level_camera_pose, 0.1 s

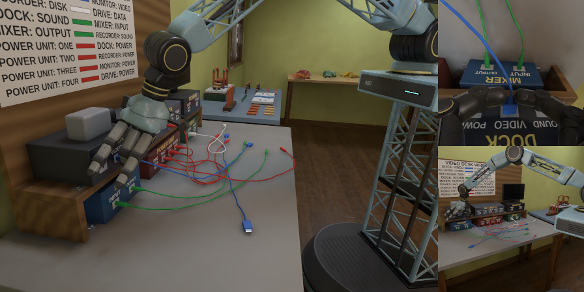R -209 282 621, -35 94 -1, -16 -7 -98, 10, tips 0 -18 157, 30 122 160, 0 15 159, -30 123 158. Camera 421, 1 35 94, 100 -2 0
R448570405465594499484493402010t500500500i500500500m500500500r500500500

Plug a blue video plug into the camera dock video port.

R447570405465594499484493402000t500503499i500503497m500495498r500500501
